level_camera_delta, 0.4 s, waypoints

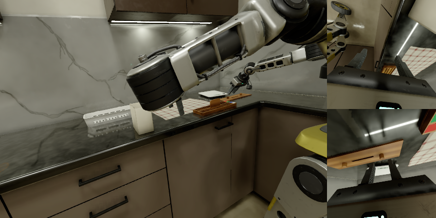R 464 232 1068, -29 76 58, -90 -1 -44, 37. L 33 180 623, 19 94 28, -44 -17 88, 79. Camera 1139, -3 27 96, 99 11 0

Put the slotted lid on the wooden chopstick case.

R488531521500499499489 L500500500
